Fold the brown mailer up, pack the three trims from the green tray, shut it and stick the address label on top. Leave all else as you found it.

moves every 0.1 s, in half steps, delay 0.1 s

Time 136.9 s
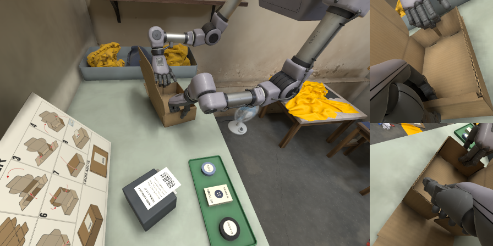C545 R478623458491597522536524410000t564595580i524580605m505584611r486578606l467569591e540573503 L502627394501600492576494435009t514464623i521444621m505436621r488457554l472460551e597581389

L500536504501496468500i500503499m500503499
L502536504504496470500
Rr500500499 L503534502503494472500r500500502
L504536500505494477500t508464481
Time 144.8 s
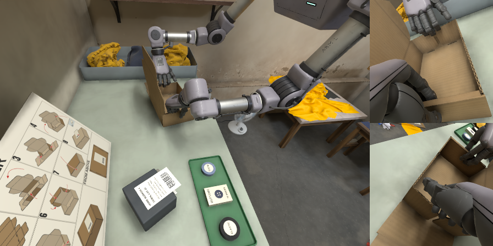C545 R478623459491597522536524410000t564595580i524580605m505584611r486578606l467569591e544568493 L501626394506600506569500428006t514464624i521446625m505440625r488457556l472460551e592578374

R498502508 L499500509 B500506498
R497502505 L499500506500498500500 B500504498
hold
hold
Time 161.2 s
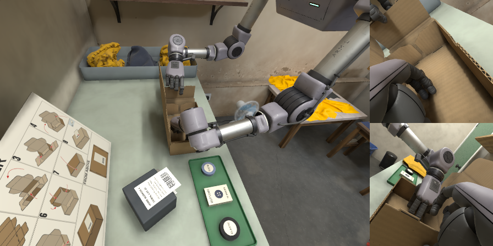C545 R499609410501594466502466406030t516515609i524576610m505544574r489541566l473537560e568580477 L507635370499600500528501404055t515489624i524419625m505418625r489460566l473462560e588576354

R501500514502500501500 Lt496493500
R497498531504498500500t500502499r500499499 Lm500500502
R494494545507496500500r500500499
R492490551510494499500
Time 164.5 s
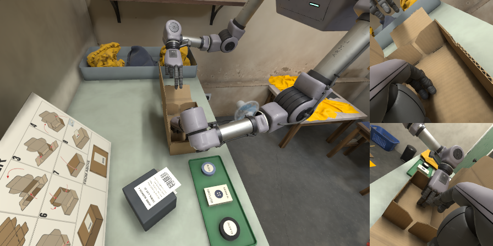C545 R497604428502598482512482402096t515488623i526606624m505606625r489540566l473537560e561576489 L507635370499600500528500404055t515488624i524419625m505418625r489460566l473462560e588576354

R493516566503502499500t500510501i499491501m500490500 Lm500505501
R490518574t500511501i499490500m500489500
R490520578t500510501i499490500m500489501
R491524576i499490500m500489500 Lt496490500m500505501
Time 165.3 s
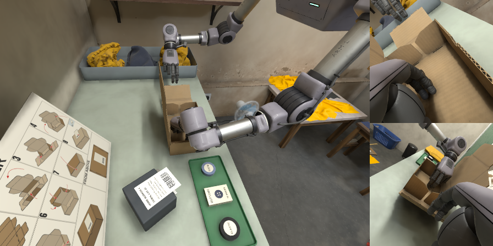C545 R493616454502598481511481402064t515507624i524586626m505585625r489540566l473537560e561571506 L507635371499600500529500404055t515488625i524419625m505418625r489460566l473462560e588576354

R508544475482500499500t500505500i500499500m500498500r500500499l500500499
R510526464478500498500t501514499i500495500m500494499r500500498l500500498
R512500453473500498500t501522497i499489499m500490498r500500497l500500497
R512476446472500497500t500497500i500500499m500502500r500500501l500500501 Lt495489499
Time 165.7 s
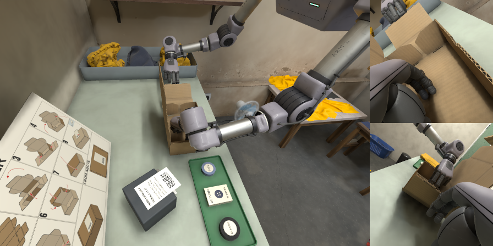C545 R494624447504594467511467406048t515517624i524581626m505579625r489540565l473537558e562573500 L507635371499600500529500404055t515488625i524419625m505418625r489460566l473462560e588576354

R513464445474500496500i500504500m500507501
R513460440479500496500m500510501
R513462436m500506500
R516470432496500500500m500504500
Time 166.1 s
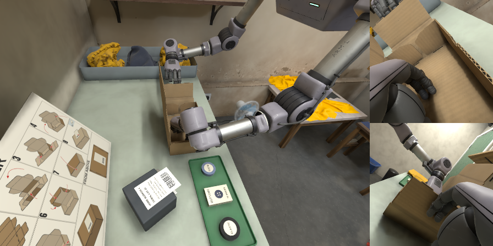C545 R497616434506587451510451414057t515511624i524582625m505584625r489540566l473537560e563576495 L507635371499600500529500404055t515488624i524419625m505418625r489460566l473462560e588576354

R517482426 Lt496488499i500499501m500506501
R517494422m500501500
R516506423
R517518430m500499500
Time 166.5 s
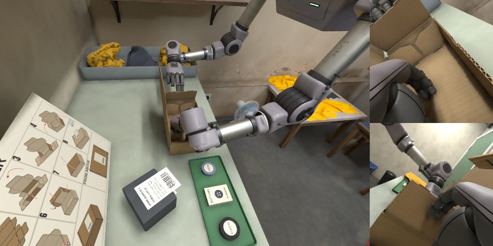C545 R500613417506587450510450414058t515510624i524582625m505586625r489540566l473537560e566578485 L507635370499600501528501404054t514487624i524419626m505418626r489460566l473462560e588576354

R512534446504504500500i500501500m500498500 Li500499500
R509540466509508501500i500503500m500498500
R503532490518516501500m500498500
R500520507525522501500i500502500 Lt498491500i500498500
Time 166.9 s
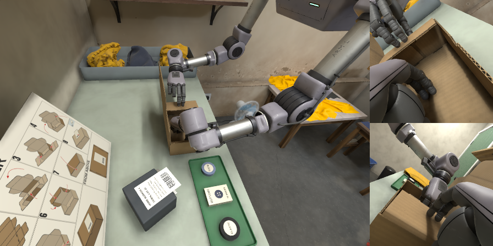C545 R502619407504589454507454412058t515510624i524583625m505584625r489540566l473537560e568580476 L506635371499600501528501404052t513486624i524419626m505418626r489460566l473462560e588576354

R500518512526526499500i500500501 Lt499492500m500506500
R501522505523528497500i500499500m500497500
R502520501520526498500i500499500 Lt500493500
R502518501517522499500m500497500 Li500498500
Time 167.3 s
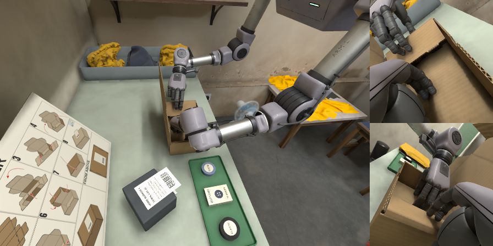C545 R501623408497595470489470405058t515510624i524583626m505584625r489540566l473537560e574581476 L506635371499600500528501404052t513486624i524419626m505419625r489460566l473462560e588576354

R502512501510514499500m500497500 Li500498499
Lt501494500
Lt501495500
Li500501500
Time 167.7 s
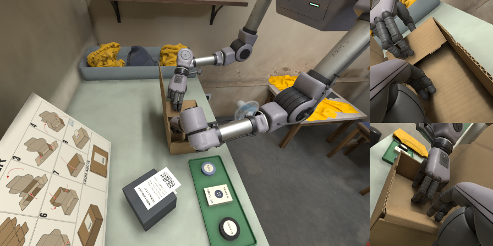C545 R501625408495597476481475405058t515510624i524583625m505584625r489540566l473537560e577582475 L506635370499600500528500404052t514485624i524417625m505419625r489460566l473462560e588576354

R502502504 Lt501496500
R502502504502502501500t500502500i500498500m500499500 Li500502501m500504501
R503506502507506500500t500505500i500495500m500499500
R504508498512510496500t500505500m500499500 Lt501496501m500503501
R502508497515506495500t500505500i500495500m500499500 Lm500502501
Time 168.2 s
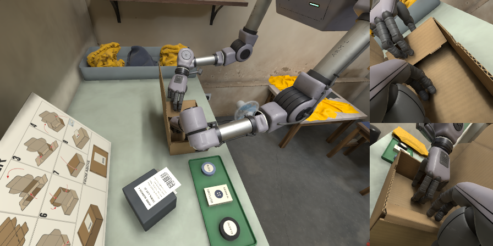C545 R501625408494597478479477405056t515512624i524581626m505585625r489540566l473537560e578582474 L506635371499600500528500404052t514486624i524418625m505421625r489460566l473462560e588576354

R503506499518502494500t500504500i500495500m500500501 Lt501497500
R503506499519500495500t500504500i500498500m500500501 Lt502497500i500502500m500501500
R503506499519500495500t500504500i500501500m500499500
R503504499519500495500i500501500m500500499 Lt502498500
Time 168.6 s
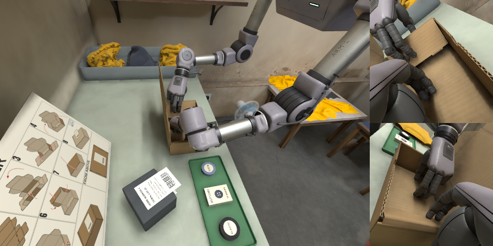C545 R501626408497599490475490404048t515518624i523576626m505585626r489540566l473537560e577582471 L506635371499600500528500404052t514486624i524418625m505421625r489460566l473462560e587576354

R503506499520500494500t500503500 Lt502498501m500500501
R503506499518500494500t500503500
R503506499515500495500t500503500 Lt502498501m500499501
R504506500512500496500t500503500m500500501 Lt502499501
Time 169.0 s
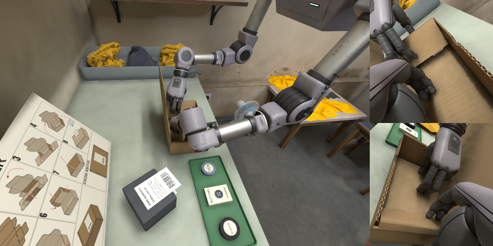C545 R501626408500600503475503403045t515521624i523577626m505586625r489540565l473537560e575581466 L506635371499600500528500404052t515486624i524418625m505421625r489460566l473462560e587576354

R504506500509500496500t500503500 Lm500498501
Rt500503500 Lt502500501i500503501
R505508503t500503500
R505508503t500503500 Li500503500m500497501
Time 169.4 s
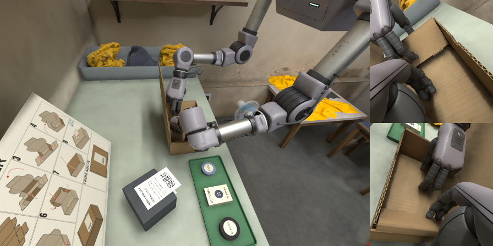C545 R500627408502600509475510404042t515525624i523577626m505587626r489540565l473537560e574580463 L506635370499600500528500404052t515486625i524418625m505420625r489460566l473462560e587576354

Rt500503500 Lt502501500
R505508503t500503500
Rt500499500i500499500 Lt502502500i500503500m500496501
Rt500505498i500496499m500496499r500501500l500500499 Li500503500
Rt500506498i500495499m500495499r500501499l500501498 Lm500495501
R505508503502500497500 Lt502502501
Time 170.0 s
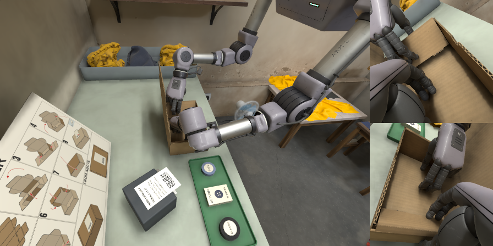C545 R500627408501600509475510404039t515527624i523576625m505587626r489540564l473537560e574580463 L506635371499600500528500404052t515486624i524418625m505421625r489460566l473462560e587576354

R505508503t501506499l500500498 Li500504500m500494501
R505510503504500498500t501507498r500500499 Lt502503501
R505510503505500496500t501509498i500497500m500496500l500500499
R505510503504500493500t501510498l500501499 Lt502504501m500494501
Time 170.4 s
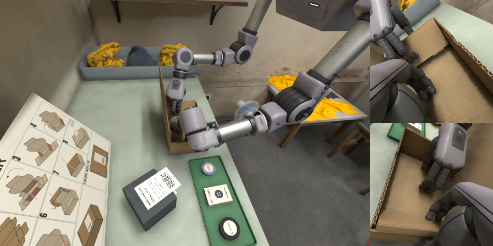C545 R500627408502599511475511404036t515528624i523574625m505584625r489541562l473538557e573580463 L506635370499600500528500404052t515486624i524418625m505420625r489460566l473462560e587576354

Rt502511498i500497500m500496500
R504510505t502513497i500496500m500495500l500500499
R504512505t502515496i500496499m500494499r500499500 Lt502505501
Rt502516495i500495499m500494499l500500499
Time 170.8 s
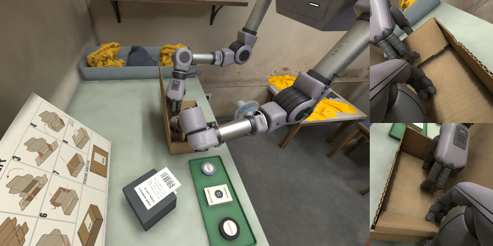C545 R501627407504599513476514404033t515529624i523572625m505582625r488541561l473538556e572580462 L506635370499600500528500404053t515486624i524419625m505418625r489460566l473462560e587576354

Rt503518495i500495499m500494499
Rt503519494r500500499 Lt502506500
Rt503520494m500495499l500500499
Rt503521493i500497499m500495499 Lt501506500
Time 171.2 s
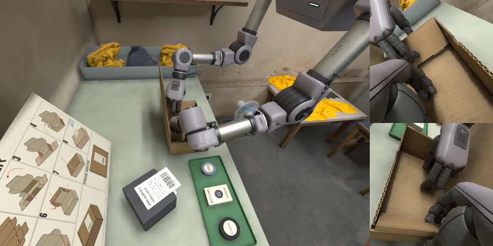C545 R500627407504599514476514404029t515530624i522568624m505579625r488542560l473538555e572580462 L506635371499600500528500404053t515486625i524419625m505418625r489460566l473462560e587576354

Rt503522493i500496499m500495499
R506510506493502500500t503523492 Lt501506501
R506504509479502504500t503523492i500496500m500495499l500501499 Lm500496502
R506500509468502506500t503524491r500499499 Li500503501
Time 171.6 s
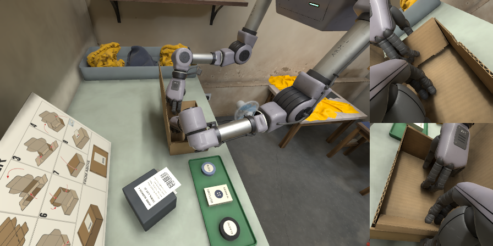C545 R500627408503599512476513404026t515531624i522567624m505577624r488543560l473538554e573580462 L506635371499600500528500404053t515487624i524419625m505418625r489460566l473462560e587576354

R508502507464502509500t504526490i500493499m500494499
R507504504465502507500t504526490i499491498m500493499
R505506503464502506500t504526489i499491497 Li500501500
R503510502469502505500t504528488i499491497m500494498r500500498 Li500501500m500495501
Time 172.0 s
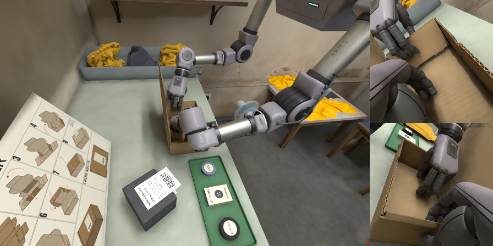C545 R501627409496599490477490403017t515536623i522564624m505572624r488542560l472539553e577582471 L506635371499600500528501404053t515488624i523421626m505419626r489460566l473462560e587576354

R503516499t505529488m500495499l500500499 Li500499500
R503522495t504528487i499492497m500494498
R503522490t504525488i499490497m500492497 Li500498500m500494501
R505524489t504525488i499489497m500491497r500500499 Lt501503500i500497500
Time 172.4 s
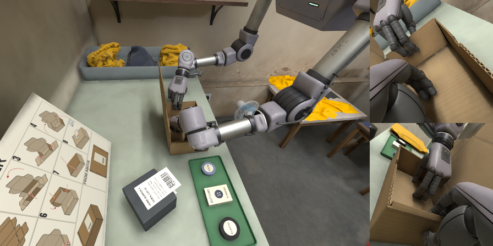C545 R501628410494597477477476406010t515542622i522562624m505571624r488542558l472539553e579582475 L506635371499600500528500404054t515490625i523422625m505419625r489460566l473462560e587576354

R506526490501502498500t504525487i499488496m500490497 Lt501502500i500496500
R505524489507502497500t505526487l500501499
R506524487515500495500 Lt501501501i500495501
R505522484520500494500t505527486i499489496m500490497 Li501494501m500494502
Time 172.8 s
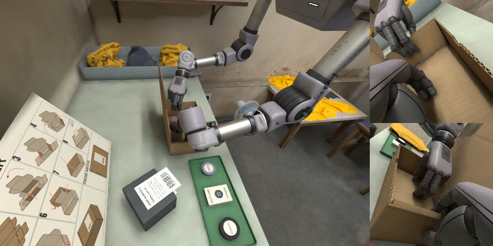C545 R500628410494598479476478405007t514543621i522561623m505569623r488542557l472540552e579582475 L506635371499600500528500404054t515490624i523422625m505419625r489460566l473462560e587576354

R505522484524500491500 Lt501501501
R505524484525502490500t505529484i499489496r500502501 Lt501501501i501493501
R506524483525500490500m500491497 Lt501500500
R508526484525500490500i499489496l500500499 Li501492500m500494501
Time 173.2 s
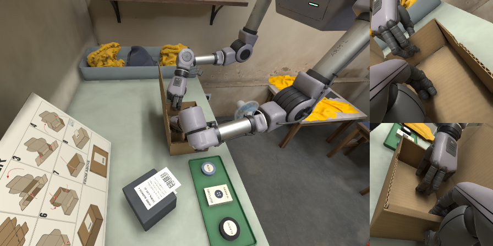C545 R500628410496600493475493403006t514543621i522559623m505568622r488541553l472540552e577582470 L506635371499600500528500404054t515489625i523421625m505419625r489460566l473462560e587576354

R508526484526500488500
R508528484525498485500 Li501491500
R507528485525498482500 Lt500500501
R507528485522500479500t506532482i499487495m500489497 Li501491501
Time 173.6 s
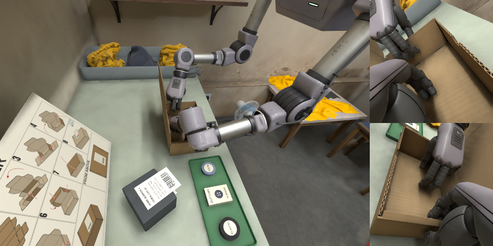C545 R500628409501600508474508404006t514542622i522559623m505568622r488541549l472540551e574581465 L506635371499600500528500404054t515489624i523421625m505418625r489460566l473462560e587576354

R504530486519500476500 Lt500499501i501491501
R506530487515500479500 Li501491500
R510530492513498482500 Lt500501500i501493500
Lt500494500i500502500m500503500r500500499l500500499
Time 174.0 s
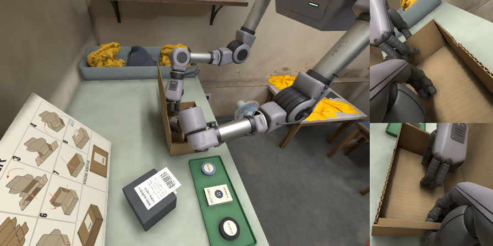C545 R499627408508598517474519405007t512541622i521558623m505568623r488540547l472540551e569579461 L505635370499600500528500404057t515489625i524418626m505416625r489460566l473462560e587576354

Lt500486498i499509499m500507499r500500497l500500497
Lt501478497i499513499m500510498
R513532494506498487500t505521491i499492498m500492498r500501503 Lt501476497i499514499m500510498r500500497l500500498
R513532494505498489500t501504499i500499500m500499500r500500501 Lt501478498i499512500r500500497l500500498
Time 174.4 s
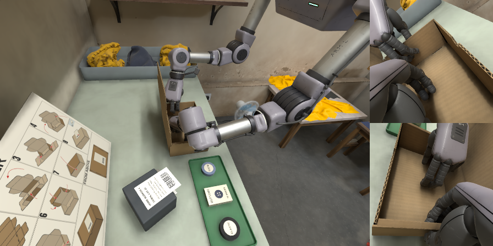C545 R499627408509598518474520406007t512542622i521558623m505568623r488540547l472540551e569579460 L505635371499600500529500404056t515490624i524416625m505422624r489460564l473462557e587576354

R514534497503498490500t500500499i500501500m500501500r500500501 Lt501484499i499509500m500500501l500500498
R514534497502498492500t500500499m500502500r500500501 Lt501490499i499506500m500496501r500500497l500500498
R515534498502498492500i500502500m500502500 Lt501494500i500505500m500495501l500500498
R515536498502496492500t500501499m500502500 Lt501497500i500504500m500496501r500499497l500499498
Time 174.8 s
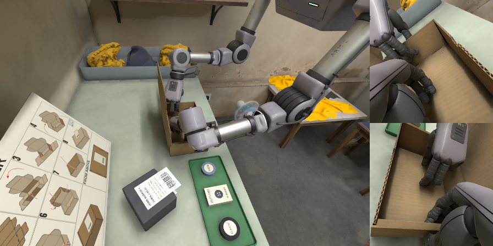C545 R499628408507598517474518405011t512538623i522559623m505568623r488540546l472540551e570579461 L505635371499600500529500404048t514485624i524418625m505426624r489460560l473462555e587576354

R517536499501496494500t502493500i501508501m500506501r500499509l500499503 Lt501498500i500503500m500497501r500499499
R516536500500496496500t503483501i501512501m500510502r500500512l500499504 Lt501499500i500502500r500499501l500499500
R518536501498496496500t503480501i501513501m500512502r500501517l500499505 Lm500498501r500500502l500500502
R518538501495496497500t501488501i501508501m500507501r500505521l500499505 Lt501500501r500500503
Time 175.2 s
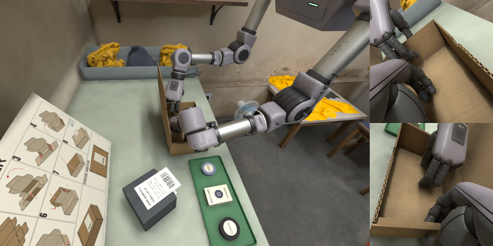C545 R499628408503599514474514405025t514531623i522567624m505575624r489538547l472539553e572580462 L505635371499600500528500404051t514486623i524418625m505422625r488459558l473461553e587576354

R519538500493498496500t500496501i500503501r500506523l500499504 Lm500497501r500501503l500501503
R519538500492498493500m500499501r500510525l500499503 Lr500501503
R516534496494496491500r499512524 Lt501499501i500500501
R515524490499496490500m500497500 Lr500500502l500500501
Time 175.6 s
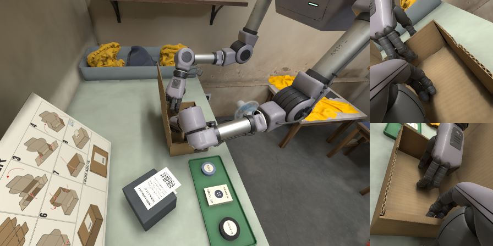C545 R499628409497600505473504404044t515519624i523574625m505582625r489534558l473538558e576581466 L505635371499600500528500404051t514488624i523420625m505423625r489460562l473462556e587576354

R517512487503496488500m500497500r499510514 Ll500500501
R516500486502494489500r499509509
R514494488501494491500m500493499r499509506 Ll500500501
R511492497501496494500m500497500r500503503
